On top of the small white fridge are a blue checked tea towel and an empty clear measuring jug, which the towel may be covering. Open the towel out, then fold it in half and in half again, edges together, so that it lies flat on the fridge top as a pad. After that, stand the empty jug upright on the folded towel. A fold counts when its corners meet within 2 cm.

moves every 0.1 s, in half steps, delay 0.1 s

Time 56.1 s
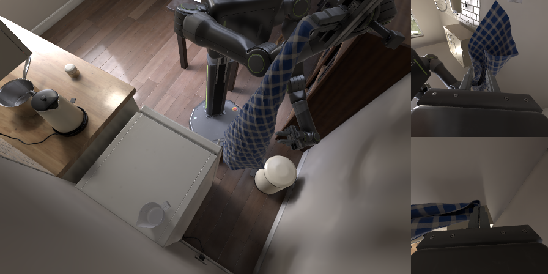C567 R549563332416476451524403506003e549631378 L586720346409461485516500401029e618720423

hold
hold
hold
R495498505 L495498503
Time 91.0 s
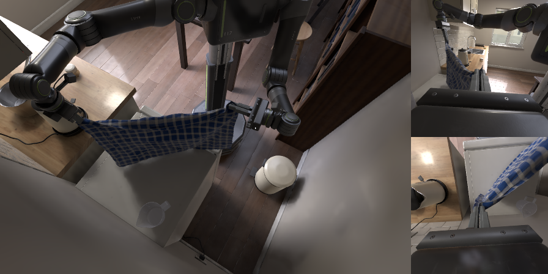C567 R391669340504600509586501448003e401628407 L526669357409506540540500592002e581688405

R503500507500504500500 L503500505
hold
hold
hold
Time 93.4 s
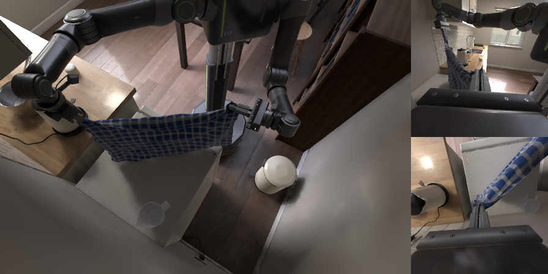C567 R392670341504600509583501445003e401628408 L527670357409506541541500591002e582688405

R503502494495498507500 L507502491495490495500
R505508479492496515500 L512508478491478491500
R508514463490496515500 L512514461491476491500
R508520449488494510500 L512520447491478495500
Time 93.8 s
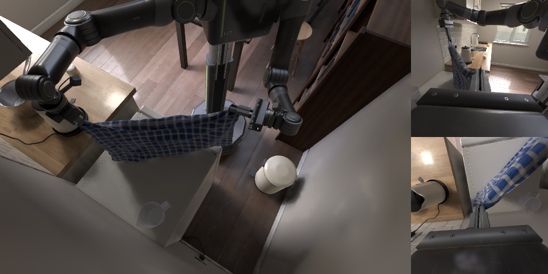C567 R392671337497600505584505446003e402632405 L528671353406511531531503595002e584689405

R508530434491492507500 L512528433488480496500
R509540429495492505500 L512536425488482496500
R509544427497492504500 L512542425490484498500
R508544432497492504500 L512544433492486501500
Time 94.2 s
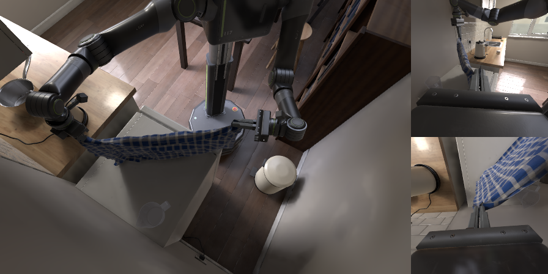C567 R393678324494600499586505450003e409643394 L530677339403516518520509598002e588686401

R509544443497494504500 L511544441490486500500
R505542454499494504500 L510540451490486500500
R504536464500492502500 L508534463490488500500
R504528472500492502500 L506528473490492498500
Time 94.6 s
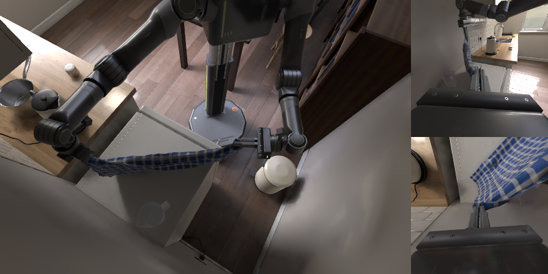C567 R395689309492600499589506455003e422649379 L532688325402516507510515598002e592679395

R505520483500494502500 L505518483492494499500
R503512492 L505512491496494499500
R502504500500498502500
hold
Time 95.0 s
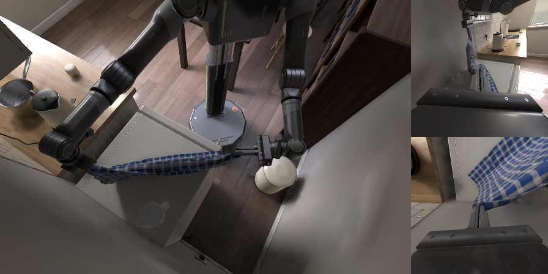C567 R395694303492600499591507459003e429647372 L532693319401516502505521598002e593674392

L503496509498500500500
hold
hold
hold
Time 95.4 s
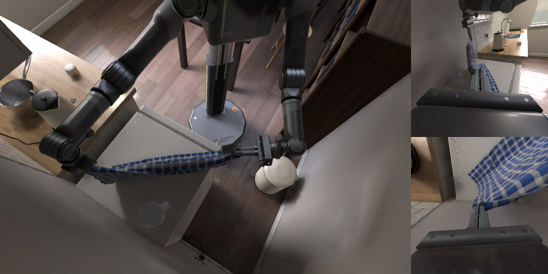C567 R395694303492600499591507460003e429647371 L533693319401516501505521598002e593674392

hold
hold
L503494509
hold
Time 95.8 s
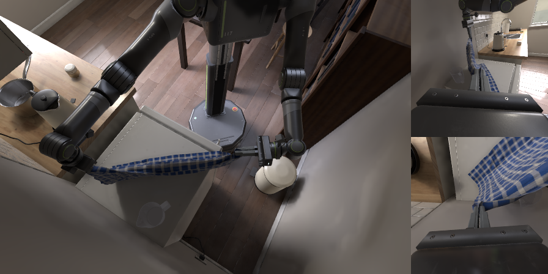C567 R395694303492600499591507460003e429647371 L533693319401516501505521598002e593674392

hold
hold
hold
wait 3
R503502509 L503502507
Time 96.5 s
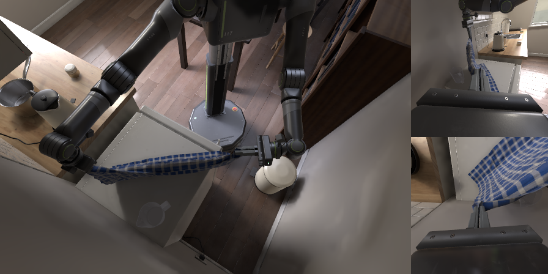C567 R395694303492600499591507460003e429647371 L533693319401516501505521598002e593674392

R503512509e507508491 L503512507e500500490
R505526507e509524491 L503524507e499518492
R505538507e510532489 L503538507e499526492
R503544505e510534489 L503544505e500522490
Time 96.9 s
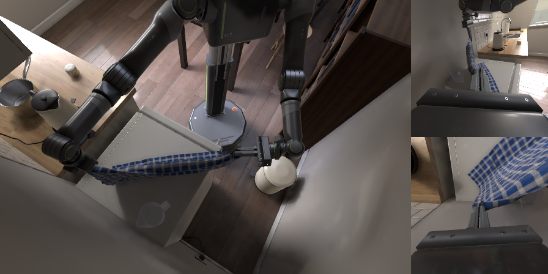C567 R395698303492600499591507460003e429651372 L533697319401516501505521598002e593677392

R503542507e509534491 L503542505e500522488
R503536507e507534491 L503536507e500524490
R503534509e507532491 L503534509e499526492
R503532509e507530491 L503532509e499526492
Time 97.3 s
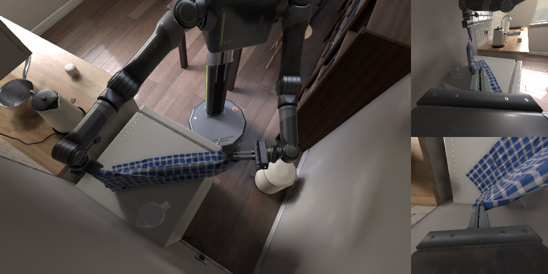C567 R395709303492600499591507460003e429662372 L533708319401516501505521598002e593687391

R503532507e510530489 L501532506e499524492
R503532505e510530489 L501534506e499526492
R503534505e507532491 L503534507e499528492
R503534507e507532491 L503534507e499528492
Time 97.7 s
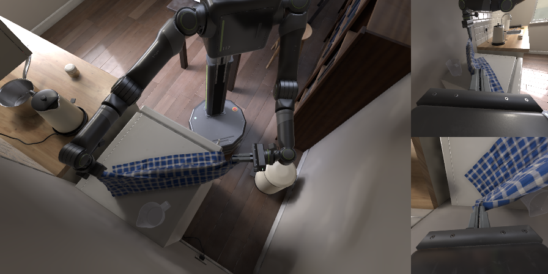C567 R395717303492600499591507460003e430670371 L532716319401516501505521598002e593696391

R503536509e507532491 L503534507e499526492
R503532509e507532491 L503532507e499526492
R503528507e507530491 L503528507e499528494
R503520507e507526491 L503520507e501532496
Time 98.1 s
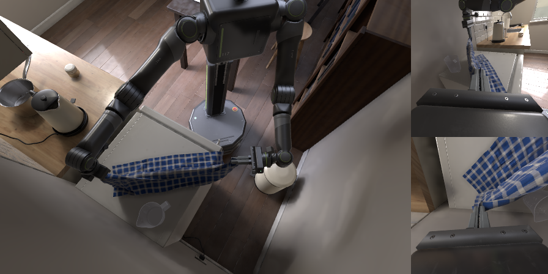C567 R395726303492600499591507460003e429678372 L533724319401516501505521598002e593704392

R503508507e507512491 L503508507e499516494
R503500507 L501500506
hold
hold
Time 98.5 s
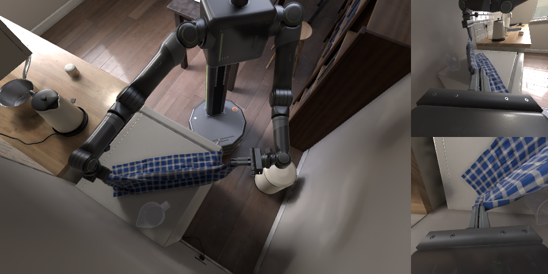C567 R395728303492600499591507460003e429681372 L533727319401516501505521598002e593708392

hold
hold
hold
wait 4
R502490498489498504500 L500492500500494498500
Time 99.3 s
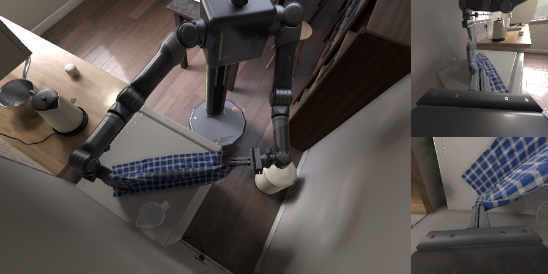C567 R395728303492600499591507460003e429681371 L532727319401516501505521598002e593708392

R506482489478498509500 L497484491499488494500
R505476483478498509500 L498476484495486493500
R504472472481496507500 L502472474492488497500
R508476459483494505500 L508476461492488497500
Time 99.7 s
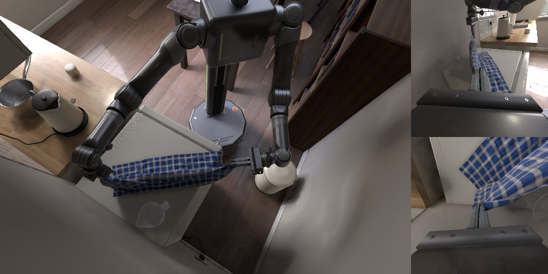C567 R395725300487598487591507460003e425684376 L532724316402520494499522597002e592710393

R510484449485496506500 L510484451494486497500
R508492451489496506500 L510492451494486497500
R504498460493496505500 L506500458492488497500
R504506472495496507500 L504506472493488495500
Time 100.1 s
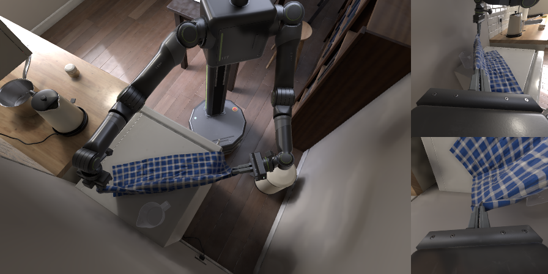C567 R397722288484596476593506463003e432680369 L533721304404521483489528595002e592697386

R503512482496498510500 L505512483493488493500
R504512490497498508500 L503512492495490493500
R503506496497498506500 L504508501497490495500
R504502503 L503502507
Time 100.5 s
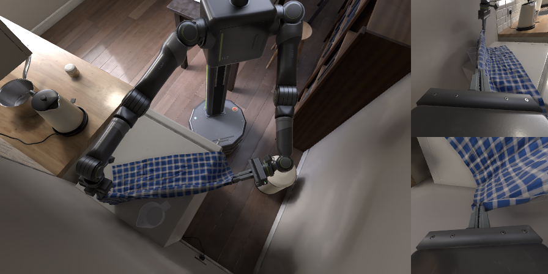C567 R397725282480594473593510465003e436679366 L533724298406525475484532593002e592696385

hold
hold
hold
hold
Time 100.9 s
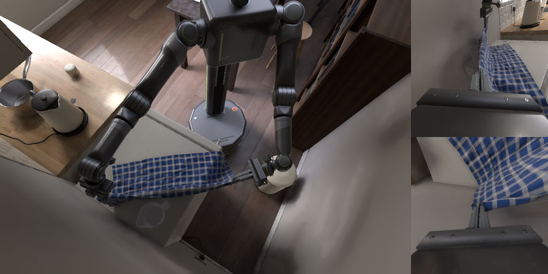C567 R397725282479594473593511465003e436679366 L533725298407525473482533593002e591697386

hold
hold
hold
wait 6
R501498518505496497500 L501496520494506501500
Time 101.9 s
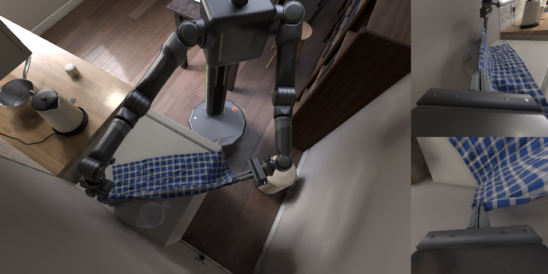C567 R397725282479594473593510465003e436679366 L533725298407525473482533593002e591696386

R499500532509492495500 L499500534486512502500
R497504546510488498500 L494504550480514501500
R493510558512484500500 L489506561474516500500
R490516567512484500500 L487512571472518498500
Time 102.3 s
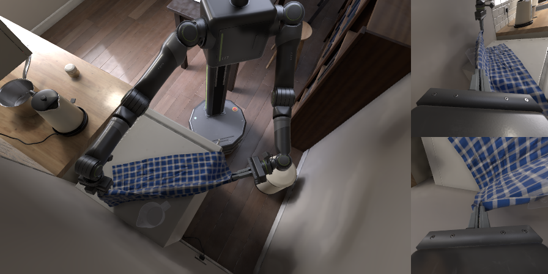C567 R396726287483596477595510471003e433680368 L533726303405522478489541590002e592703389

R491526569512484500500 L484520574474520498500
R492534568512482498500 L485530573474520498500
R490540563513482496500 L485538569472520498500
R491544559513482496500 L488544565472520498500
